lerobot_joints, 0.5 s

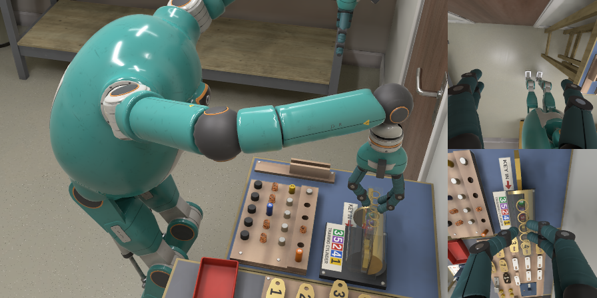R joints 130 68 -96 65 111 -95 25, 605 -323 149, 4 -1 -100, 100 -3 4, 13, tips 0 -15 145, 12 15 146, -12 15 147. L joints 129 72 -75 91 -67 106 -38, 495 223 203, 0 0 -100, 0 -100 0, 126, tips 0 75 145, 12 -74 147, -12 -74 147. Torso joints 415. Base. Camera 492 -1180 974, -17 74 -65, 98 22 0
{"right_j1.pos": 130.4, "right_j2.pos": 68.4, "right_j3.pos": -96.1, "right_j4.pos": 65.4, "right_j5.pos": 110.7, "right_j6.pos": -94.6, "right_j7.pos": 24.9, "right_grip.pos": 10, "right_thumb_x.pos": 0.0, "right_thumb_y.pos": -15.0, "right_thumb_z.pos": 145.4, "right_index_x.pos": 11.5, "right_index_y.pos": 14.6, "right_index_z.pos": 146.5, "right_middle_x.pos": -11.5, "right_middle_y.pos": 15.0, "right_middle_z.pos": 146.8, "left_j1.pos": 129.2, "left_j2.pos": 71.9, "left_j3.pos": -75.3, "left_j4.pos": 91.2, "left_j5.pos": -66.6, "left_j6.pos": 106.3, "left_j7.pos": -38.2, "left_grip.pos": 100, "left_thumb_x.pos": 0.0, "left_thumb_y.pos": 75.1, "left_thumb_z.pos": 145.4, "left_index_x.pos": 11.5, "left_index_y.pos": -74.1, "left_index_z.pos": 146.5, "left_middle_x.pos": -11.5, "left_middle_y.pos": -74.1, "left_middle_z.pos": 146.5, "t1.pos": 415.2, "forward.pos": 0.0, "left.pos": 0.0, "turn_left.pos": 0.0}

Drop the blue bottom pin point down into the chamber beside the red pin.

{"right_j1.pos": 132.0, "right_j2.pos": 70.8, "right_j3.pos": -95.4, "right_j4.pos": 70.1, "right_j5.pos": 110.9, "right_j6.pos": -95.8, "right_j7.pos": 27.7, "right_grip.pos": 11, "right_thumb_x.pos": 0.0, "right_thumb_y.pos": -16.0, "right_thumb_z.pos": 145.4, "right_index_x.pos": 11.5, "right_index_y.pos": 15.4, "right_index_z.pos": 146.5, "right_middle_x.pos": -11.5, "right_middle_y.pos": 14.8, "right_middle_z.pos": 146.9, "left_j1.pos": 129.2, "left_j2.pos": 71.9, "left_j3.pos": -75.3, "left_j4.pos": 91.2, "left_j5.pos": -66.6, "left_j6.pos": 106.4, "left_j7.pos": -38.2, "left_grip.pos": 100, "left_thumb_x.pos": 0.0, "left_thumb_y.pos": 75.2, "left_thumb_z.pos": 145.4, "left_index_x.pos": 11.5, "left_index_y.pos": -74.1, "left_index_z.pos": 146.5, "left_middle_x.pos": -11.5, "left_middle_y.pos": -74.1, "left_middle_z.pos": 146.5, "t1.pos": 415.2, "forward.pos": 0.0, "left.pos": 0.0, "turn_left.pos": 0.0}
